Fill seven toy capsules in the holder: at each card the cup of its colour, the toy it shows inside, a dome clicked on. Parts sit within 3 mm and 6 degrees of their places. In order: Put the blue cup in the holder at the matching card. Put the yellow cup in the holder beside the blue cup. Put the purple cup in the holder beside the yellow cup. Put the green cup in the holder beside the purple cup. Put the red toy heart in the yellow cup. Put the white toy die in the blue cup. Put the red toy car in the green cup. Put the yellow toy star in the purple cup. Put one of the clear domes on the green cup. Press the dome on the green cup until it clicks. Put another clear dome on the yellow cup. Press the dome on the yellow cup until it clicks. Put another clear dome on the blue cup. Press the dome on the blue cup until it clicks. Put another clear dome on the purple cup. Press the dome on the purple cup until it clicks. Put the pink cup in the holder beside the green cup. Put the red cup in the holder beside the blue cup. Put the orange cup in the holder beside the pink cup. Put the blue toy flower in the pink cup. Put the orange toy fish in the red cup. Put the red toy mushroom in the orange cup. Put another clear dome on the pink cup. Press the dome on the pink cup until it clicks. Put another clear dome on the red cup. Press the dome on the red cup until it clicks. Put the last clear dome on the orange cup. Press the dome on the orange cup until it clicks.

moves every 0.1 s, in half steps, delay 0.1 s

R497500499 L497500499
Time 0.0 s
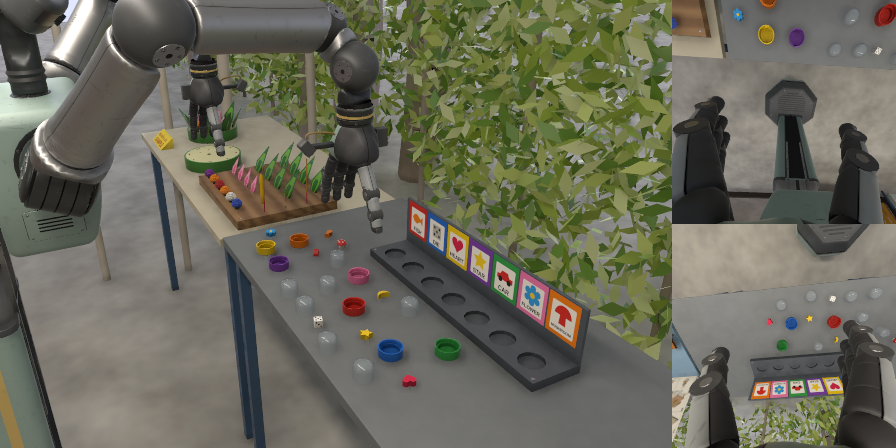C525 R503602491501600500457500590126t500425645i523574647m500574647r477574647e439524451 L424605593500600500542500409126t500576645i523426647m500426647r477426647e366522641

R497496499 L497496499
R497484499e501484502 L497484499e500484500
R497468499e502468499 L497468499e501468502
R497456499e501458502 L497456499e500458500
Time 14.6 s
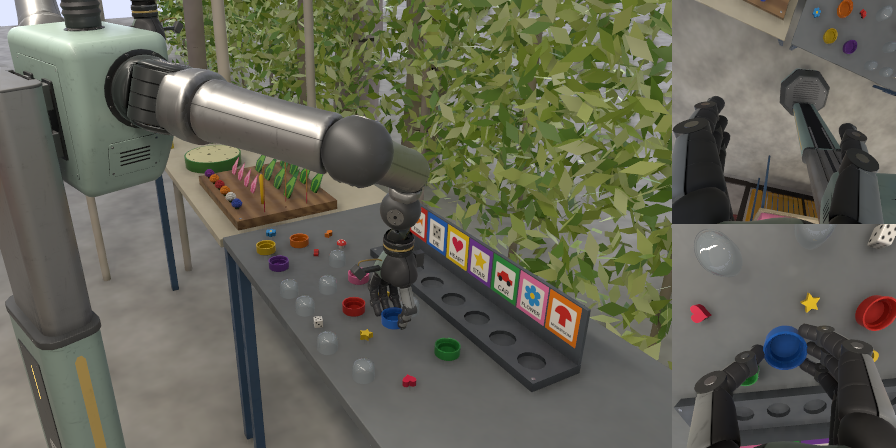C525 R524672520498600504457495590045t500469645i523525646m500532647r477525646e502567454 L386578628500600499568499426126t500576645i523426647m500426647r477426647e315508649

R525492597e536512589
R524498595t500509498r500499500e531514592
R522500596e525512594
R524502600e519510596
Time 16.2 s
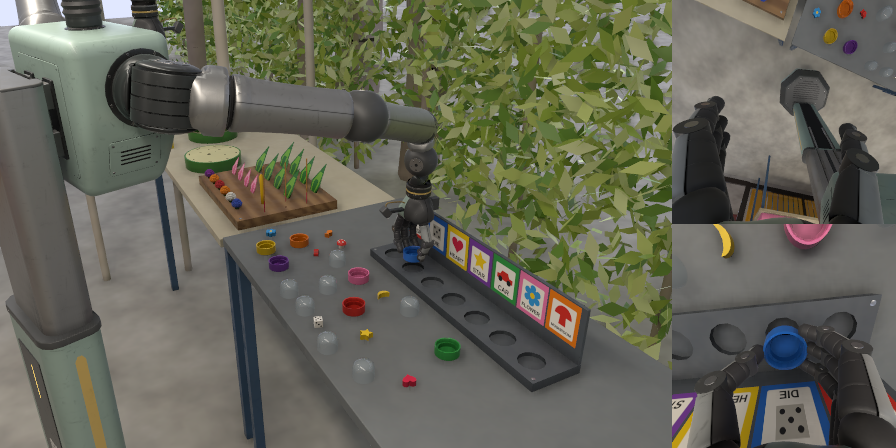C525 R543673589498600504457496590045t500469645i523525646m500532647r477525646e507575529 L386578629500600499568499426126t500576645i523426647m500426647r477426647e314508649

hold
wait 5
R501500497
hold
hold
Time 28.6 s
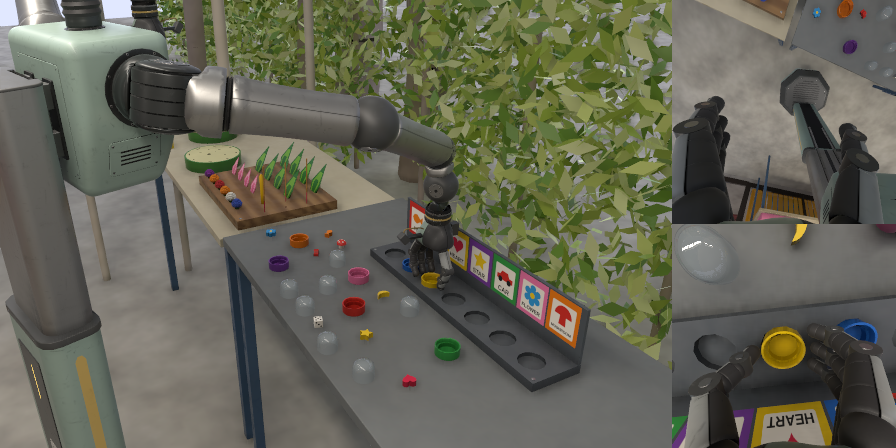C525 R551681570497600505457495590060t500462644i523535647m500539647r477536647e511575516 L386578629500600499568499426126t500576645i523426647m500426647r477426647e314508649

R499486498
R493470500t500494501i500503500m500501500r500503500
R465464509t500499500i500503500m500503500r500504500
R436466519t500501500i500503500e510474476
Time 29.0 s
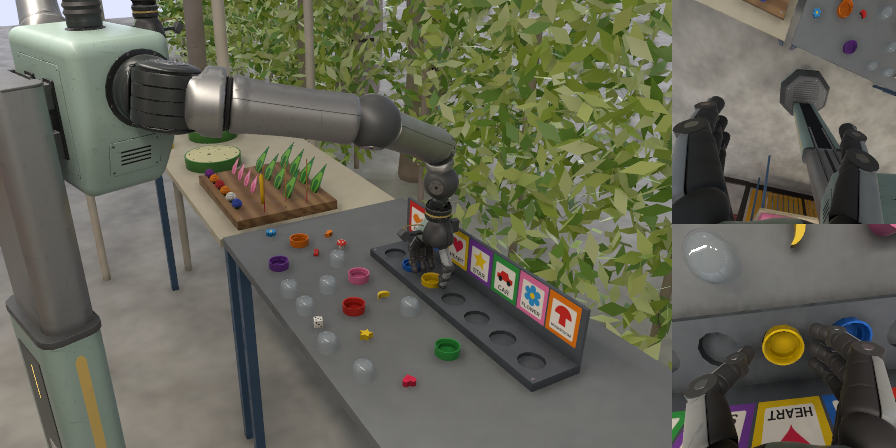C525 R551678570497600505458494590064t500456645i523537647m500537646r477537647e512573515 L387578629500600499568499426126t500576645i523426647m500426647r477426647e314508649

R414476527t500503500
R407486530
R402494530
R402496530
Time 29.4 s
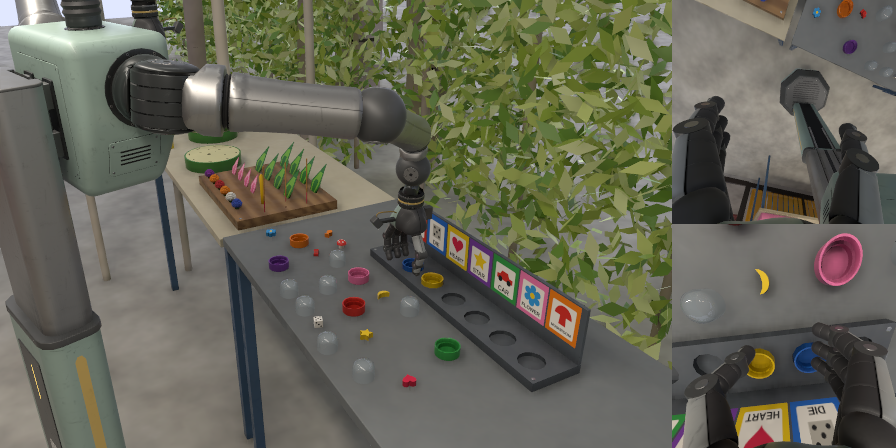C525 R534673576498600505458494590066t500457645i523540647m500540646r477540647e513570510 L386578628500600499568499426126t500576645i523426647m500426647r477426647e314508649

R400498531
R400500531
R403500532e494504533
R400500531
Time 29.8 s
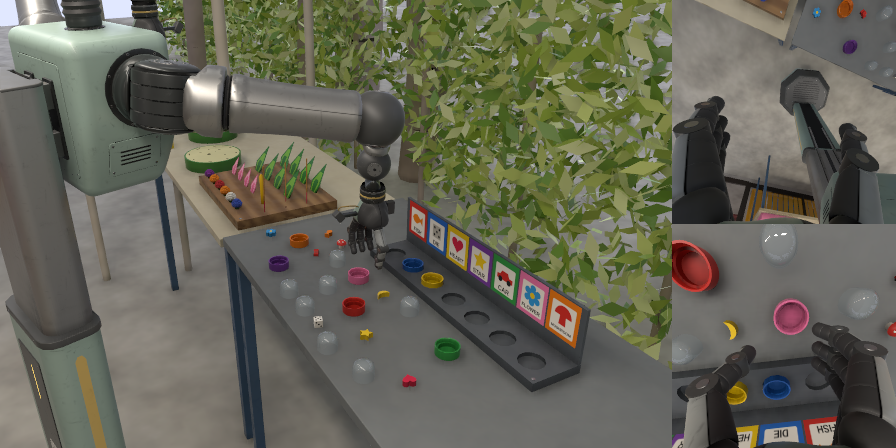C525 R512672583498600505458495590065t500457645i523540647m500540646r477540647e512572512 L386578628500600499568499426126t500576645i523426647m500426647r477426647e314508649

R404498529
R402498530
R404500529
R402500530
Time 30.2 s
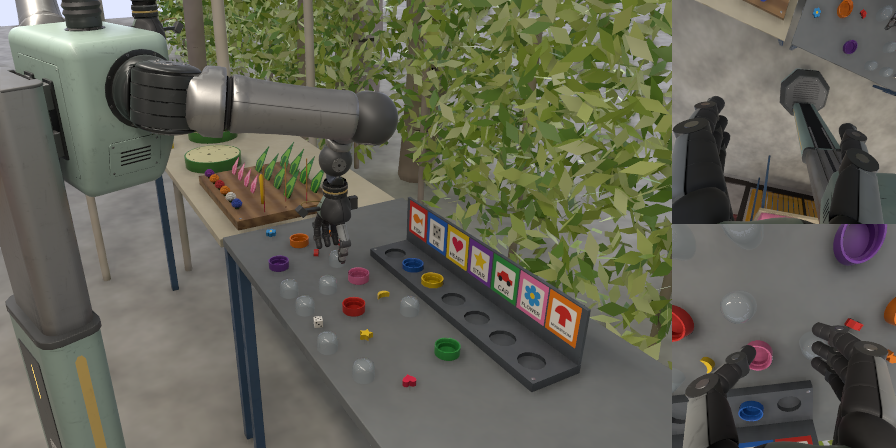C525 R491672590498600505458495590065t500457645i523540647m500540646r477540647e510574521 L386578629500600499568499426126t500576645i523426647m500426647r477426647e314508649

R400500531
R404502529e471508563
R414506527e472492562
R426508523e472492558
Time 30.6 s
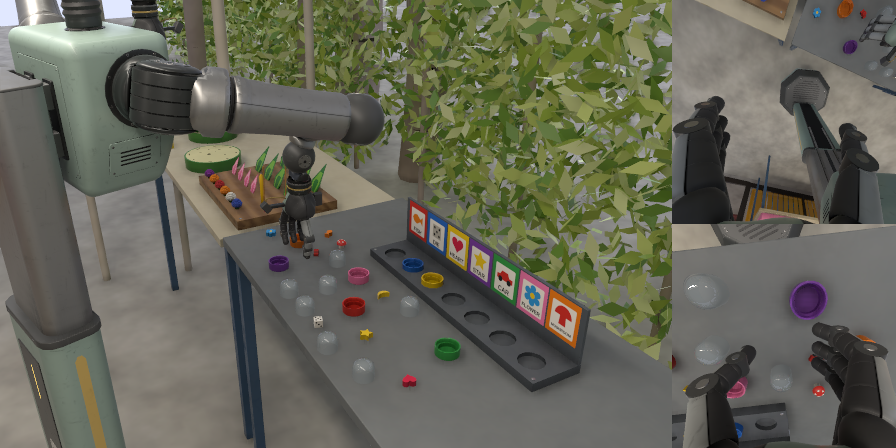C525 R470673597498600504458495590065t500457645i523540647m500540646r477540647e505577533 L386578629500600499568499426126t500576645i523426647m500426647r477426647e314508649

R450510515e479502536
R471510507e486508519
R488508501e495506506
hold
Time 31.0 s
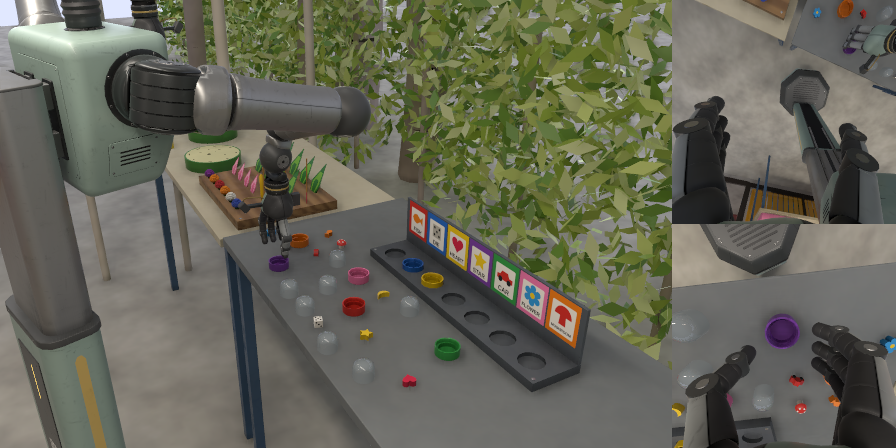C525 R458675601498600504458495590065t500457645i523540647m500540646r477540647e500577543 L386578629500600499568499426126t500576645i523426647m500426647r477426647e314508649

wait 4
R501500497
hold
R501500497
hold
hold
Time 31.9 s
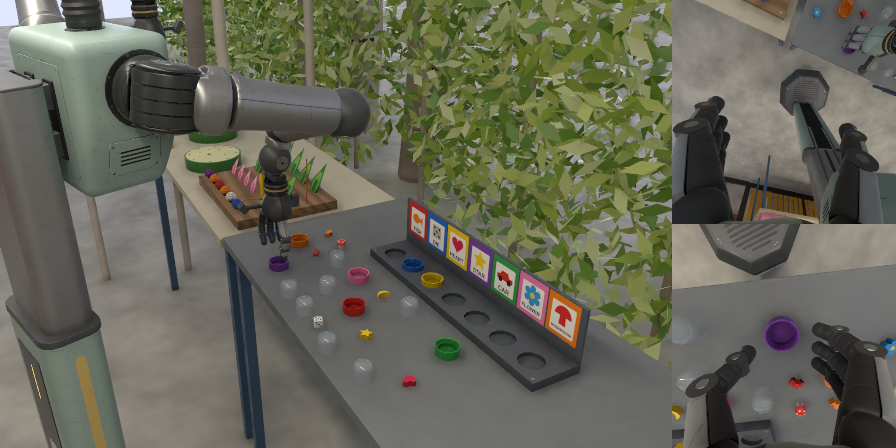C525 R458675600497600505458495590065t500457645i523540647m500540646r477540647e500577542 L386578629500600499568499426126t500576645i523426647m500426647r477426647e314509649

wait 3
R498512497
R498524497
R499534496
R499538496t500502500i500498500m500498500r500498500
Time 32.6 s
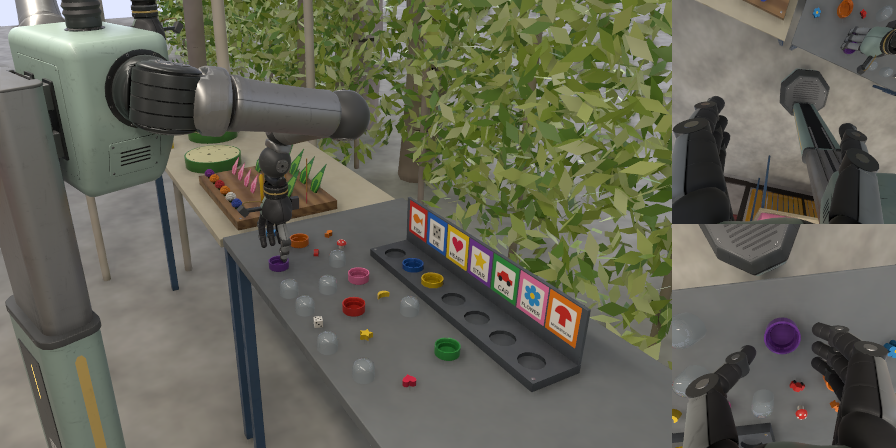C525 R458678600497600505458495590065t500457645i523540647m500540646r477540647e499579542 L386578629500600499568499426126t500576645i523426647m500426647r477426647e314509649

R498534497t500505500i500495500m500495500r500495500
R498522497t500509500i500491500m500491500r500491500
R499510498t500511500i500489500m500489500r500489500
Rt500512500i500488500m500488500r500488500
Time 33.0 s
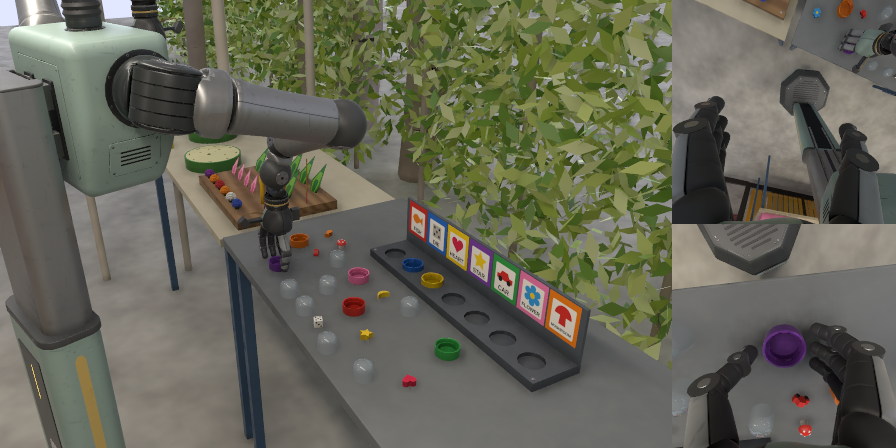C525 R458685600497600504458495590058t500461645i523536647m500536646r477536647e498583542 L386578629500600499568499426126t500576645i523426647m500426647r477426647e314509649

Rt500502500i500499500m500499500r500499500
Rt500503499i500500499m500499499r500500499
Rt500506498i500500499m500496499r500500499
Rt500507498m500495499
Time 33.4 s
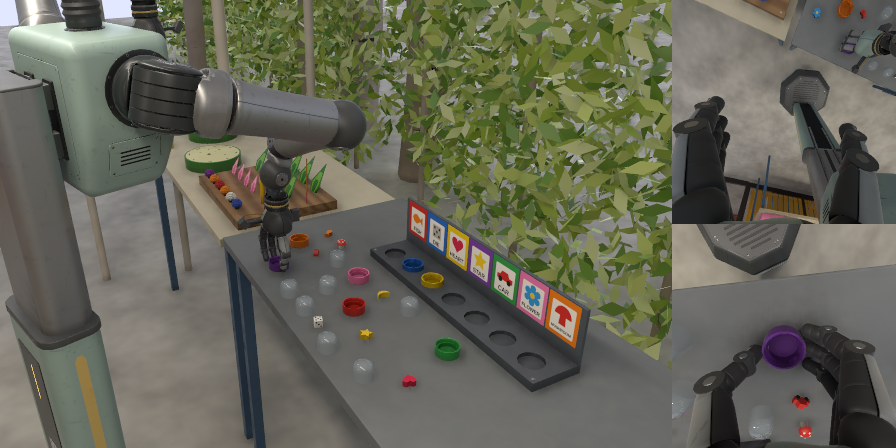C525 R458685600497600505458495590048t500466645i523529647m500532647r477529647e498583542 L386578629500600499568499426126t500576645i523426647m500426647r477426647e314509649

R499496498t500508498i500496499m500492499r500496499
R499482498i500497500r500497500
R505464497t500507499m500491499
R527446486i500498500r500498500
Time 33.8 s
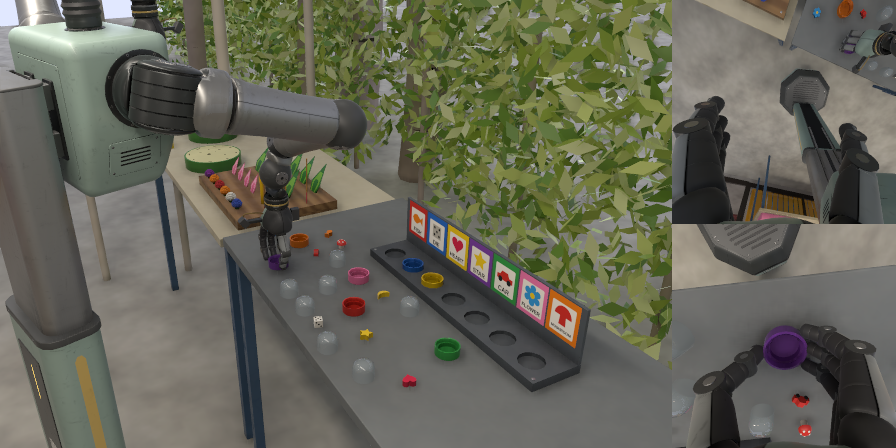C525 R458683600497600505457495590046t500469644i523526646m500533647r477526646e498582542 L386578629500600499568499426126t500576645i523426647m500426647r477426647e314509649

R552438474t500507499m500490498e536452461
R575452464e541454443 L499500496
R588470455
R594486450
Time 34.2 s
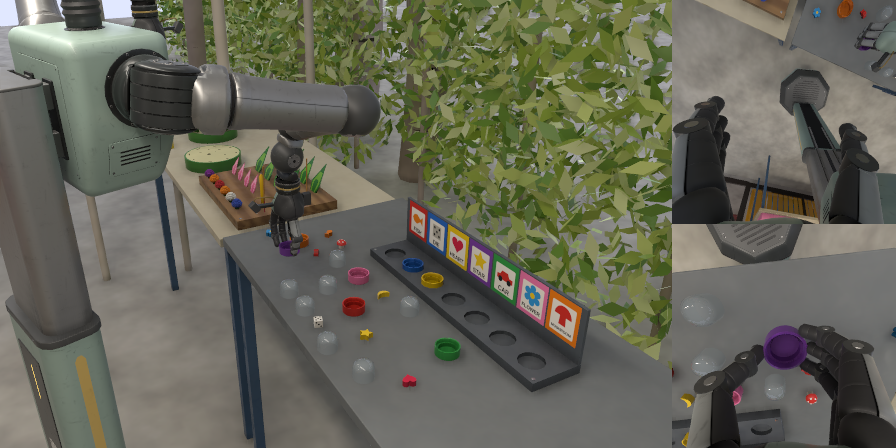C525 R468672595498600505458494590046t500469644i523525646m500533647r477525646e505574534 L386578629500600499568499426126t500576645i523426647m500426647r477426647e314508649

R600494451
R596500452
R597502451e518484434
R597502451e514482439
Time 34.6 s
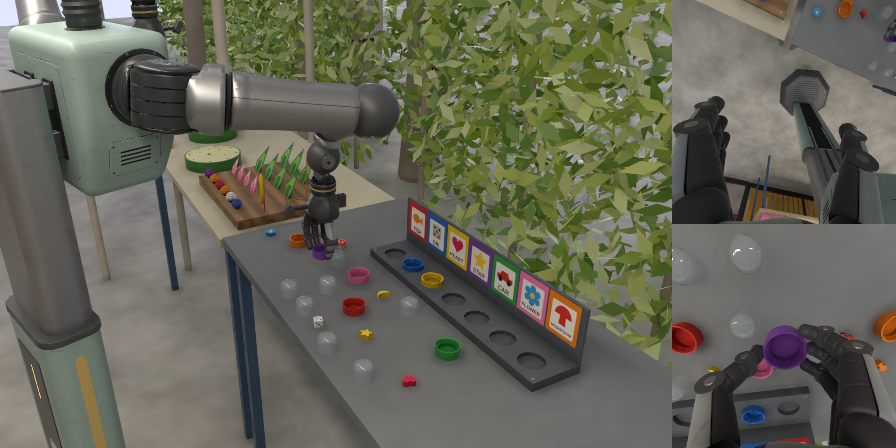C525 R489670585497600505457494590046t500469644i523525646m500532647r477525646e512570517 L386578628500600499568499426126t500576645i523426647m500426647r477426647e314508649

R597500451e511484444
R597500451e508486451
R596502452
R596502452
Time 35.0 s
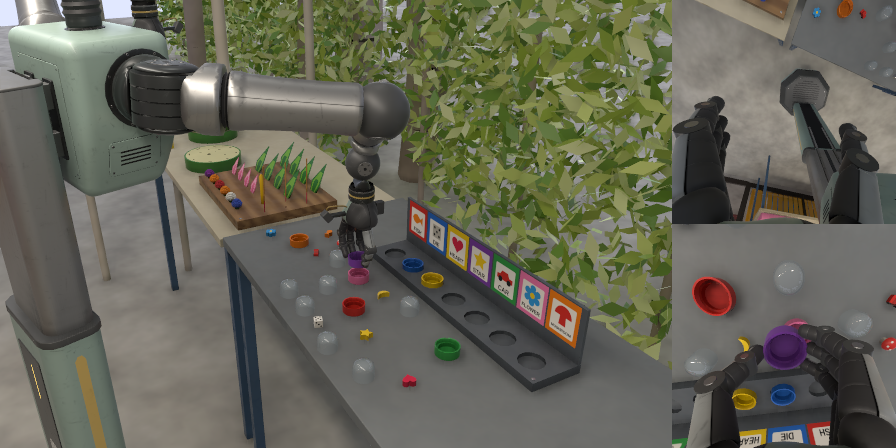C525 R511670574497600505458494590046t500469644i523525646m500532647r477525646e514567505 L386578628500600499568499426126t500576645i523426647m500426647r477426647e314509649

R596500452
R596500452
R596502452
R594504453
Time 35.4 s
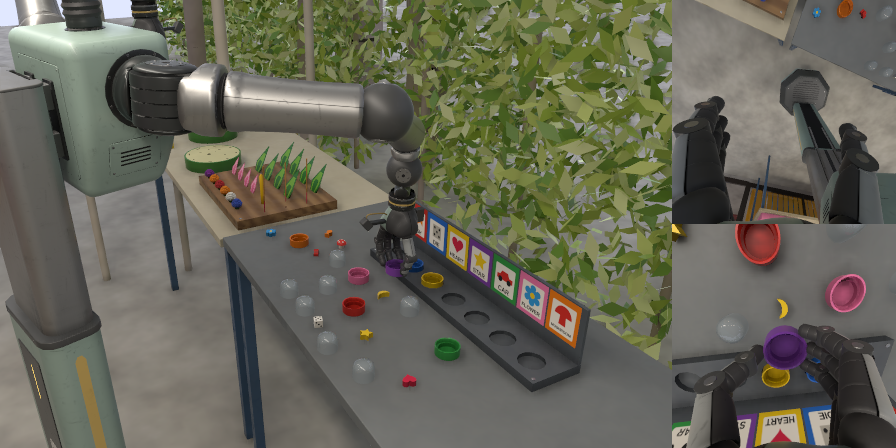C525 R533670564497600505458494590046t500469644i523525646m500532647r477525646e515566498 L386578628500600499568499426126t500576645i523426647m500426647r477426647e314509649

R591504453e501494509
R586506456e498496516
R575508464
R551512472
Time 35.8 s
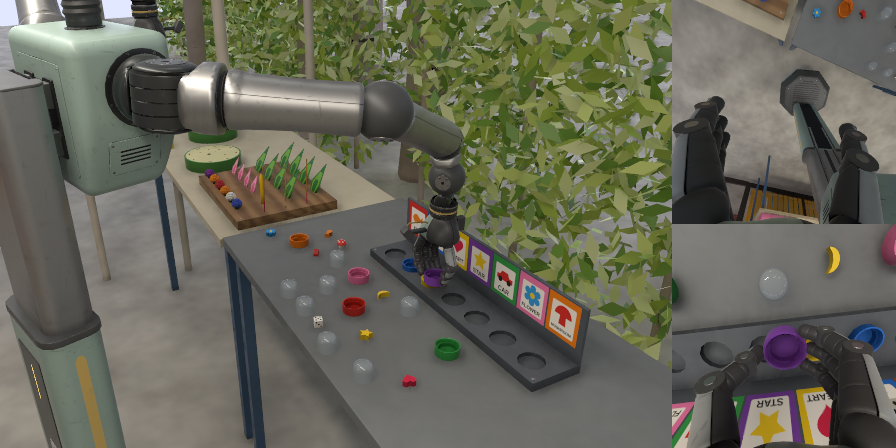C525 R553671554497600505458494590046t500469644i523525646m500532647r477525646e515565499 L387578628500600499568499426126t500576645i523426647m500426647r477426647e314508649

R528510484
R510506493
hold
R499500498
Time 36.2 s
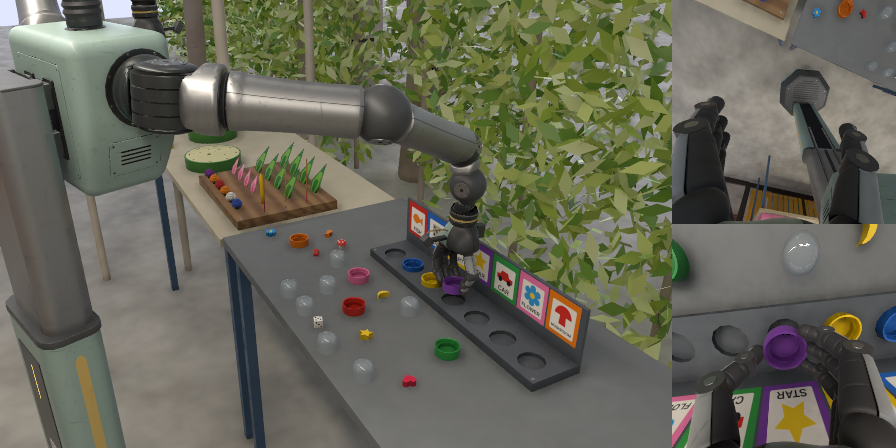C525 R561673550497600505458494590046t500469644i523525646m500532647r477525646e514567502 L387578628500600499568499426126t500576645i523426647m500426647r477426647e314508649

hold
hold
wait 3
R497510502
R497522502
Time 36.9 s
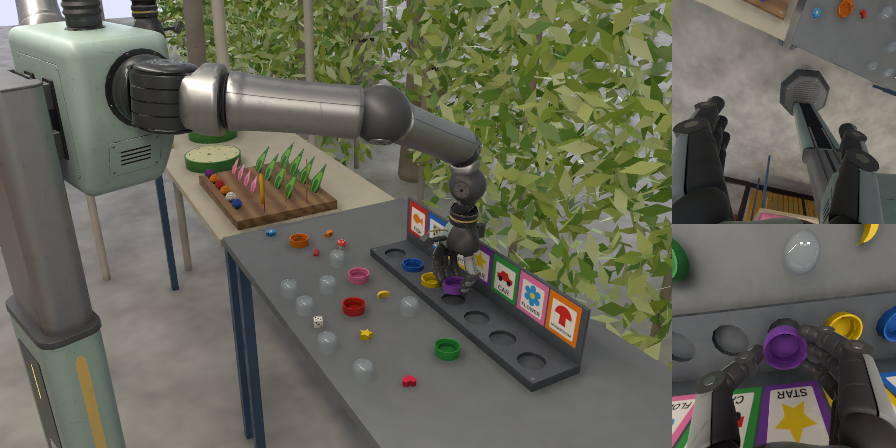C525 R561673550497600505458494590046t500469644i523525646m500532647r477525646e514567502 L386578628500600499568499426126t500576645i523426647m500426647r477426647e314508649

R497530502
R496532501t500505499m500492499
R497526499t500502500m500497500
R499518498t500499500i500501500m500501500r500501500
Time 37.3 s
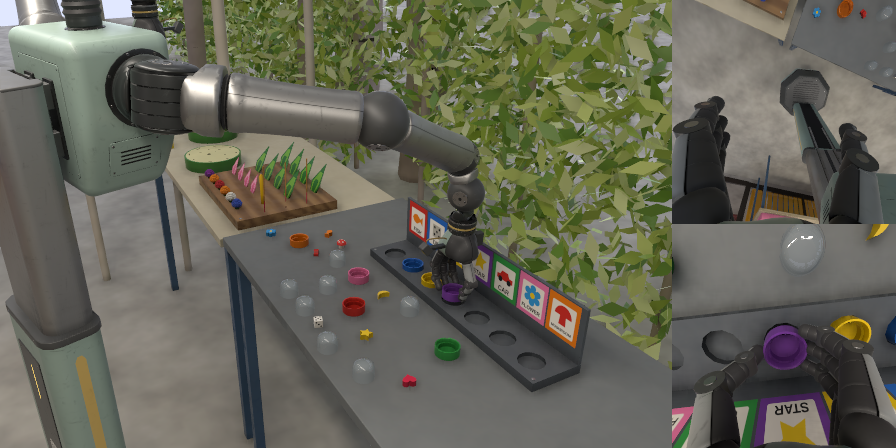C525 R561679551497600505458494590046t500469644i523525646m500532647r477525646e514571504 L387578628500600499568499426126t500576645i523426647m500426647r477426647e314508649

R497510499
R496504501t500499500i500502500m500501500r500502500
Rt500499500i500502500m500501500
Rt500497500i500504500m500503500r500503500
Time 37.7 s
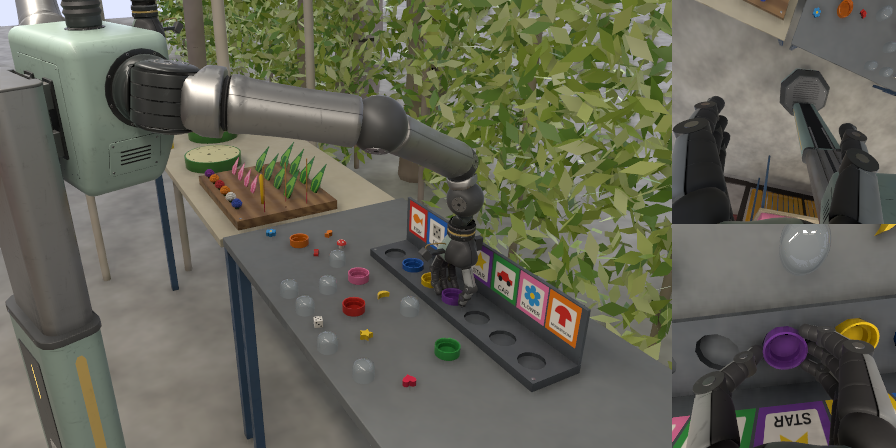C525 R561681551497600505458494590049t500467645i523526646m500534647r477526646e513573505 L386578628500600499568499426126t500576645i523426647m500426647r477426647e314508649

Rt500492500i500509500m500506500r500509500
R497502499t500491501i500510501r500509501
Rt500491501m500503500r500508501
Rt500492500m500500499
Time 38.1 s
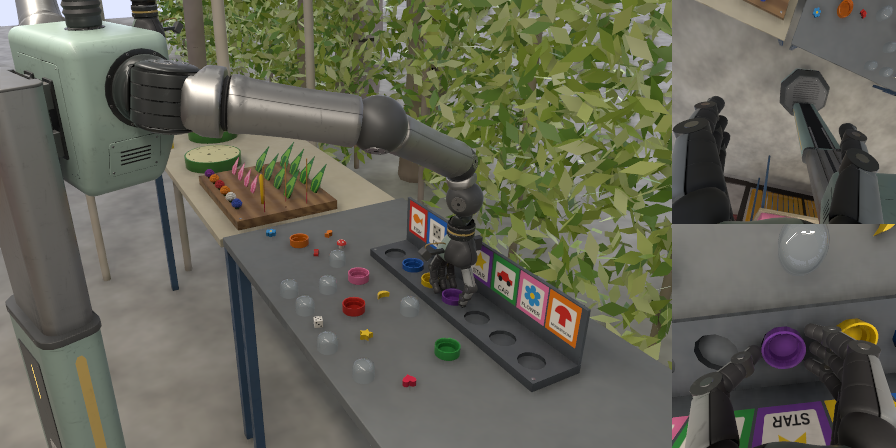C525 R560681551497600505458494590057t500464644i523533646m500539647r477533646e513573506 L386578628500600499568499426126t500576645i523426647m500426647r477426647e314508649

R499500498t500493500m500498500r500502500
R499486496
R498470489t500494500i500503500m500501500r500503500
R490462461t500499500i500504500m500502500r500503500
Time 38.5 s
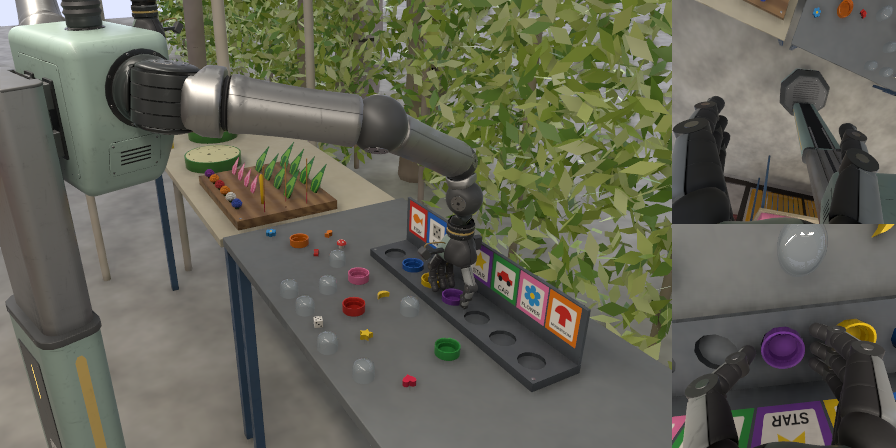C525 R560680551497600505458495590064t500457645i523537647m500538647r477537647e513572505 L387578628500600499568499426126t500576645i523426647m500426647r477426647e314508649

R482466427t500502500i500503500
R478478406
R475490399m500501500
R475496399
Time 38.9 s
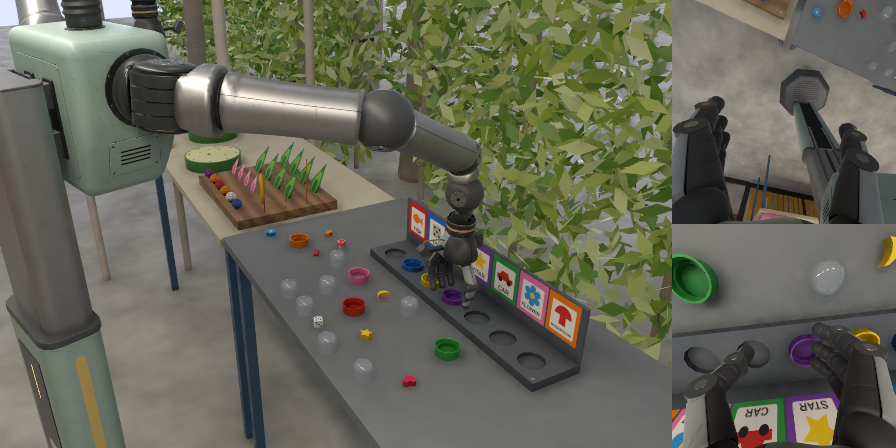C525 R557674537498600505458494590066t500456645i523540647m500540647r477540647e514566487 L386578628500600499568499426126t500576645i523426647m500426647r477426647e314508649

R475500399e478482411
R476504408t500501500
R478508418
R486512444
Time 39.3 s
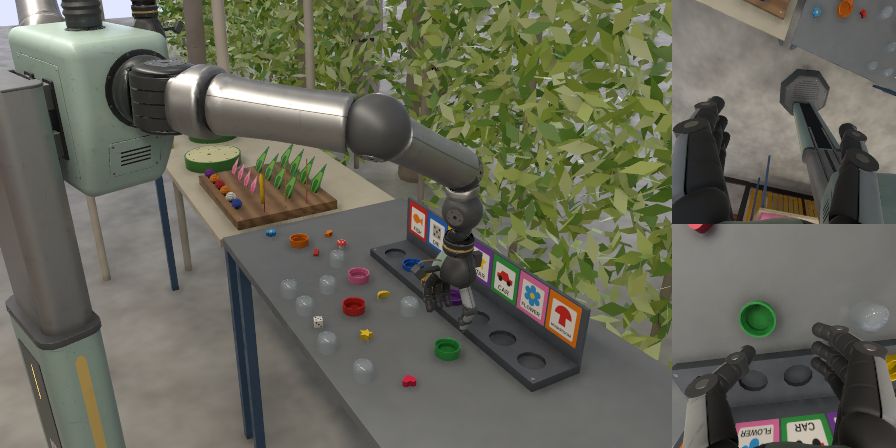C525 R552674516498600505458494590065t500457645i523540647m500540647r477540647e509563467 L386578628500600499568499426126t500576645i523426647m500426647r477426647e314509649

R491512470
R494506487
R498502497
hold
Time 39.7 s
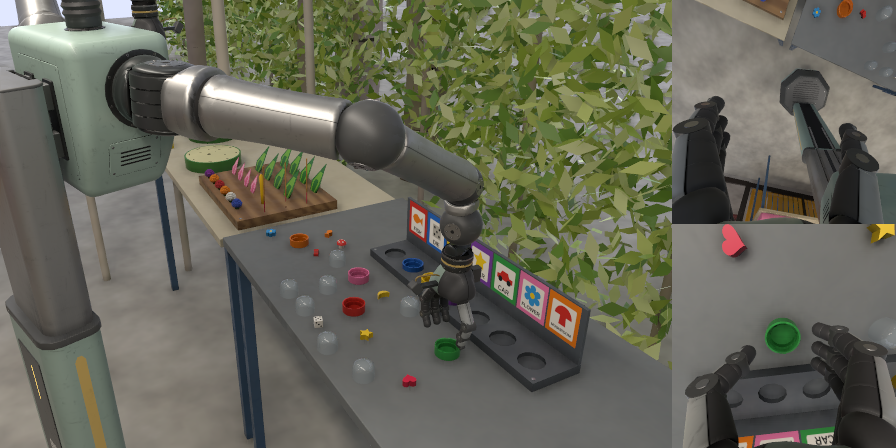C525 R550676508497600505458494590065t500457645i523540647m500540647r477540647e507563461 L387578628500600499568499426126t500576645i523426647m500426647r477426647e314508649

hold
hold
hold
hold
hold
hold
R497498499
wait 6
R499510498
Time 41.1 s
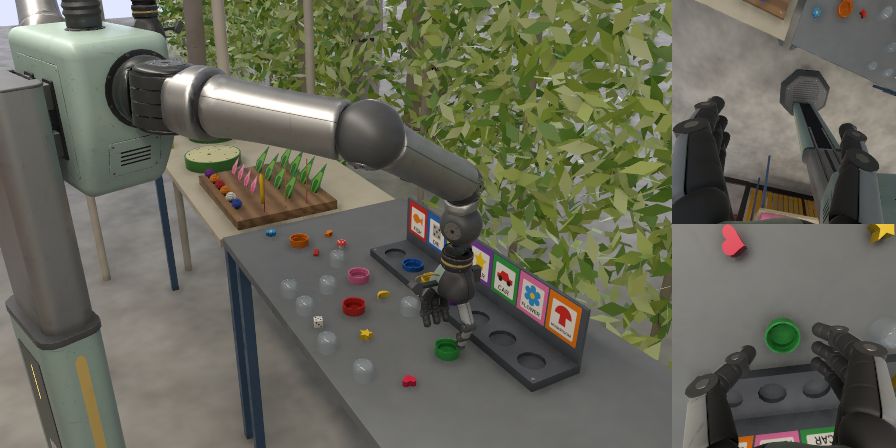C525 R550676508497600505458494590065t500457645i523540647m500540647r477540647e507563462 L387578628500600499568499426126t500576645i523426647m500426647r477426647e314508649

R500522500
R498532501
R497536499t500502500i500498500m500498500r500498500
R497530499t500505500i500495500m500495500r500495500
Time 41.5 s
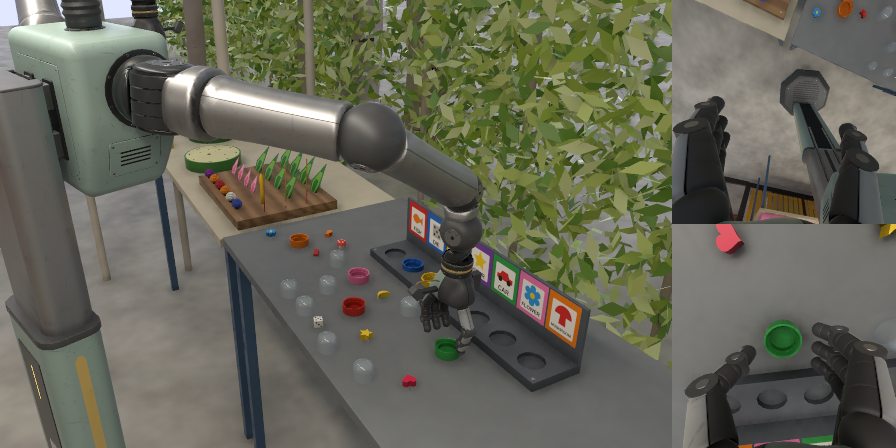C525 R550680508497600505458494590065t500457645i523540647m500540647r477540647e508565464 L387578628500600499568499426126t500576645i523426647m500426647r477426647e314508649

R499520498t500509500i500491500m500491500r500491500
Rt500511500i500489500m500489500r500489500
Rt500512500i500488500m500488500r500488500
Rt500502500i500499500m500499500r500499500
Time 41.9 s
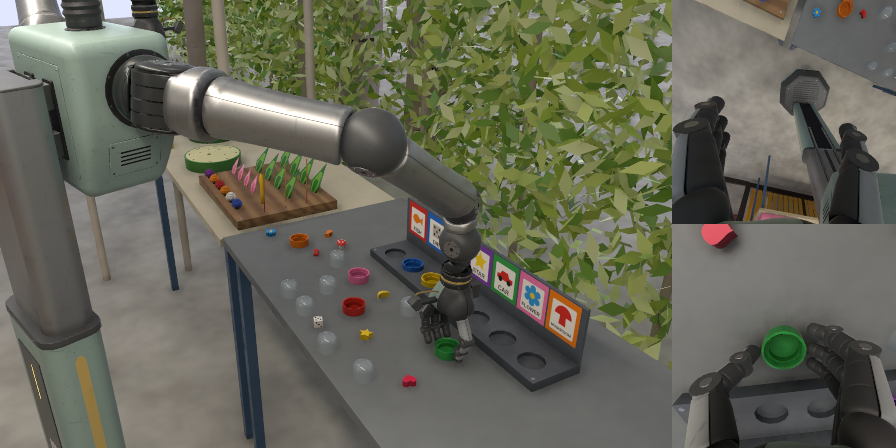C525 R550685508497600505458494590051t500464645i523533647m500533647r477532647e508567465 L387578628500600499568499426126t500576645i523426647m500426647r477426647e314508649

Rt500503499i500500499m500498499r500500499
Rt500506498i500500499m500496498r500500499
Rt500507498m500495499
R497498499t500508499i500496500m500492499r500496500
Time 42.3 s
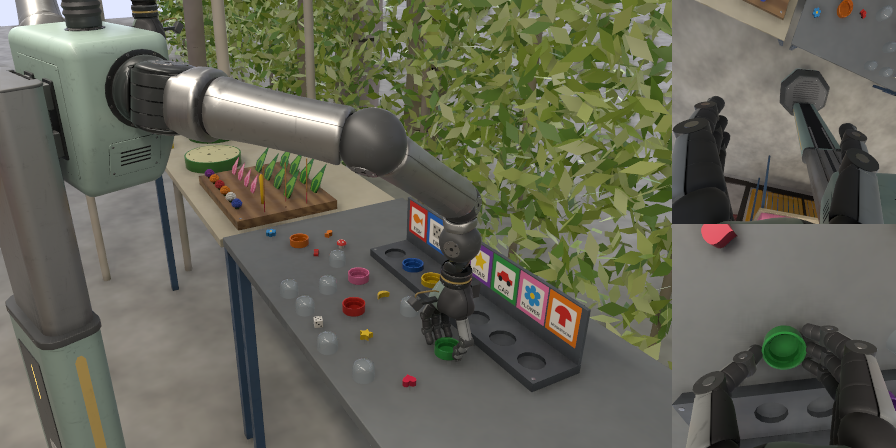C525 R550685508497600505458494590047t500467645i523529646m500532647r477529646e508567465 L387578628500600499568499426126t500576645i523426647m500426647r477426647e314508649

R497482499t500507499i500497500r500497500
R502464503t500507499i500497500m500490499r500497500
R516446520t500508499i500498500m500489499r500497500
R534440540
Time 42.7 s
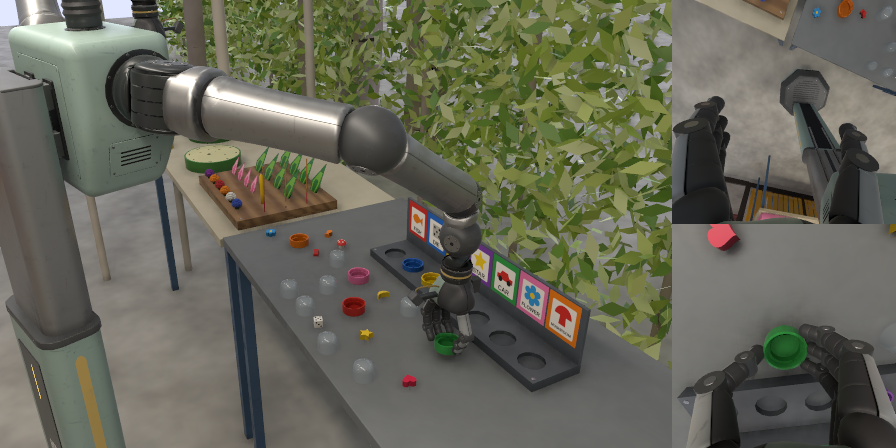C525 R550681509497600505458494590046t500469644i523525646m500532647r477526646e508566464 L387578628500600499568499426126t500576645i523426647m500426647r477426647e314508649

R550456560m500489498
R561480575e526498596
R561496575
R554502565
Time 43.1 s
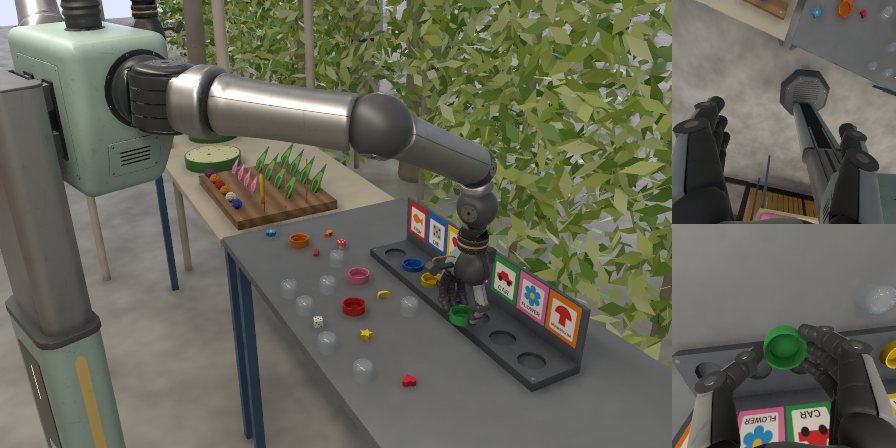C525 R561672521497600505458494590045t500469645i523525646m500532647r477525646e512564477 L386578628500600499568499426126t500576645i523426647m500426647r477426647e314508649

R536506546
R520506525
R508504509
hold
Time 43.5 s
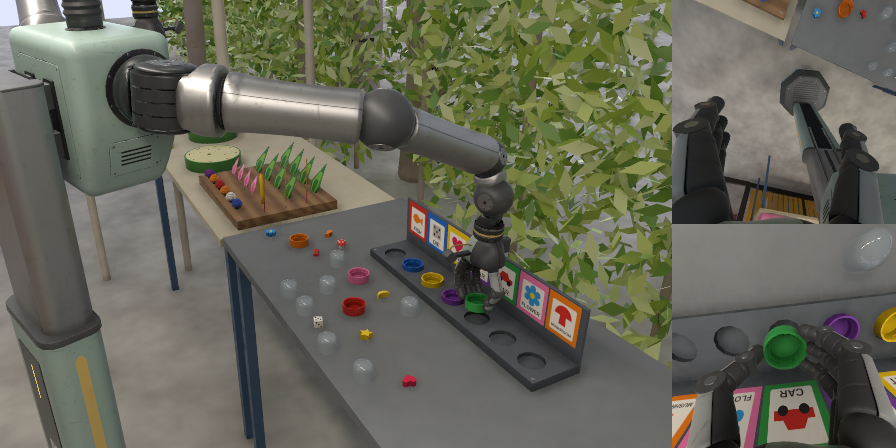C525 R570672531497600505458494590045t500469645i523525646m500532647r477525646e514567494 L387578628500600499568499426126t500576645i523426647m500426647r477426647e314508649

hold
hold
hold
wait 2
R497510499
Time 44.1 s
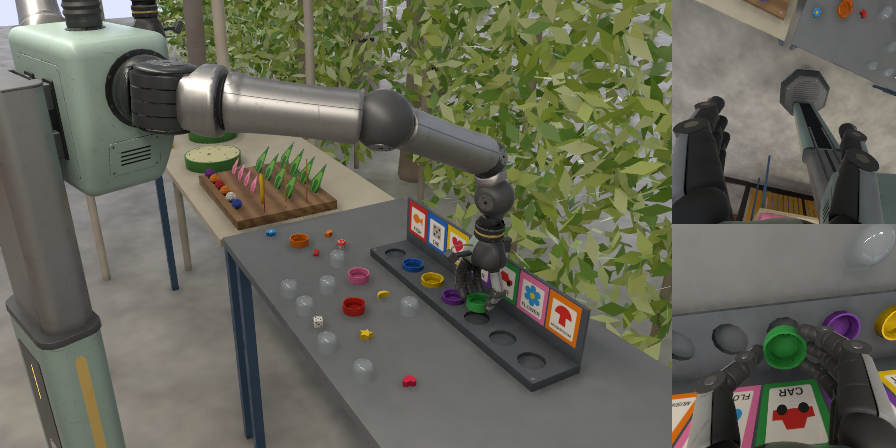C525 R570673532497600505458494590045t500469645i523525646m500532647r477525646e514567495 L386578628500600499568499426126t500576645i523426647m500426647r477426647e314508649

R496522501
R496532501
R497534499t500506499m500492499
R497528499t500502500m500497500r500499500
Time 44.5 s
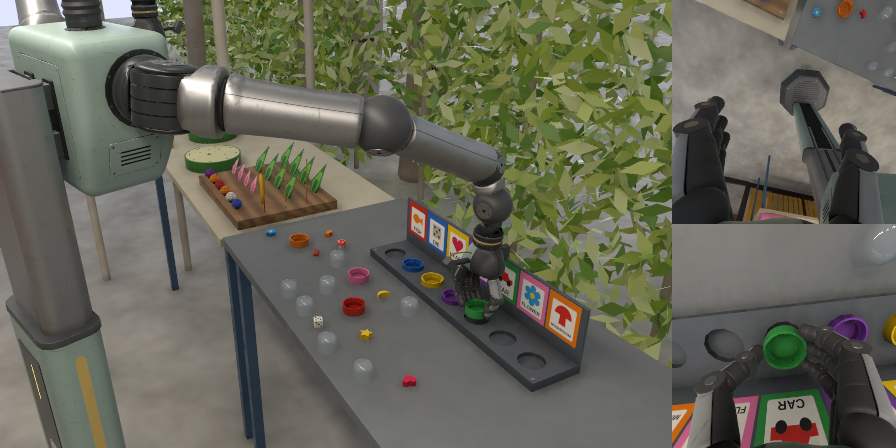C525 R570678532497600505458494590045t500469645i523525646m500532647r477525646e514570496 L387578628500600499568499426126t500576645i523426647m500426647r477426647e314508649

R497518499t500499500i500501500m500501500r500501500
R497510499
Rt500499500i500502500m500501500r500501500
R498502501t500499500i500502500m500501500r500502500
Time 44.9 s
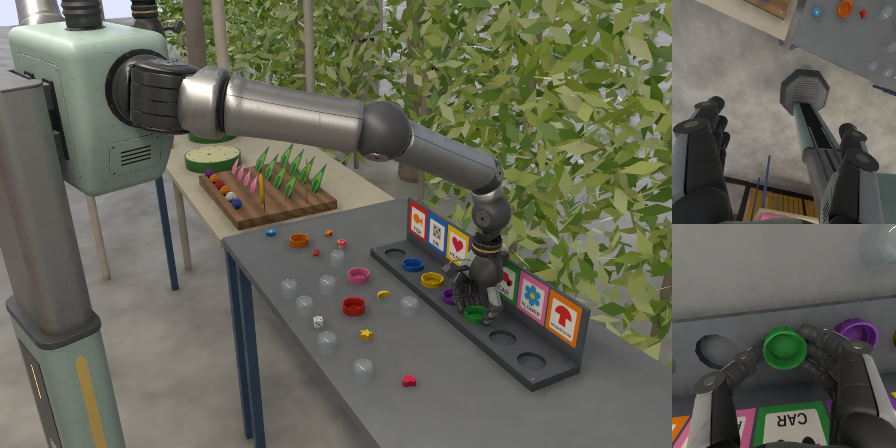C525 R570681532497600505458494590049t500468645i523525646m500534647r477526646e513573498 L386578628500600499568499426126t500576645i523426647m500426647r477426647e314508649

Rt500497500i500504500m500503500r500504500
R498500501t500492500i500509500m500506499r500509500
Rt500490500i500510500r500510500
Rt500490500m500503499
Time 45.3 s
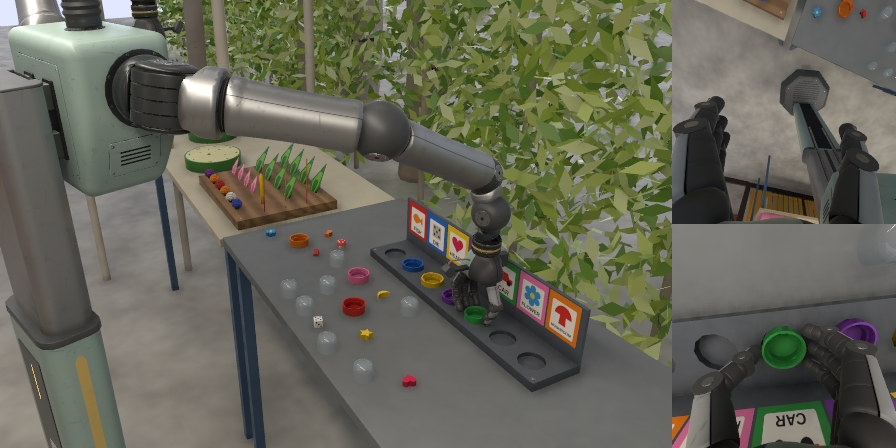C525 R570681533497600505458494590056t500464645i523531646m500537647r477531647e513573499 L386578628500600499568499426126t500576645i523426647m500426647r477426647e314508649

Rt500492500m500499500
R498498497
R496484498m500499500
R494470495500498500500t500500499i500498501m500499500r500498500
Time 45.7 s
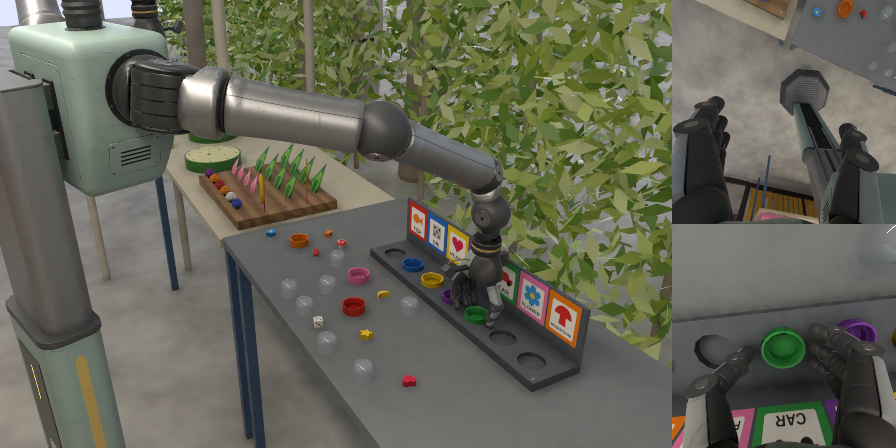C525 R570681532497600505458494590064t500456645i523537646m500538647r477537647e513573498 L387578628500600499568499426126t500576645i523426647m500426647r477426647e314508649

R481466479500488500500t500506500i500495500m500495500r500495500
R469470465500478500500t500510500i500495500
R461480457500472500500t500512500i500495500m500495500r500495500
R459488453500466500500t500510500i500495500m500495500r500495500
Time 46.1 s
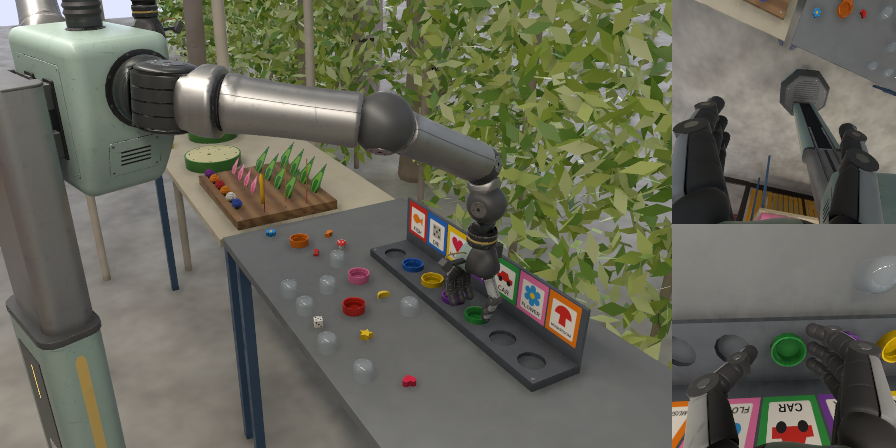C525 R565674527497600504448495585055t500461645i523533646m500534647r477533647e514567488 L386578628500600499568499426126t500576645i523426647m500426647r477426647e314508649

R457492452500464500500t500505500m500495500e492478438
R459496453500466500500t500501500i500499500m500499500r500499500e489478445
R456496453500464500500t500504500i500498500m500498500r500498500
R456498453500464500500t500501500i500499500r500499500
